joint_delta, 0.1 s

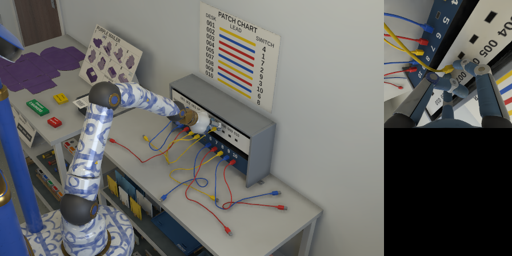R joints -38 31 -24 101 2 2 12, 683 184 193, 75 10 -66, 65 10 75, 29, tips 0 28 103, 18 9 145, -17 9 146. Torso joints 501. Base. Camera -183 -1025 1291, 43 68 -59, 85 -53 0

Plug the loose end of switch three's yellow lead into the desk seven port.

R502502502497500501500499t500500500i500503504m505503503 B500500500
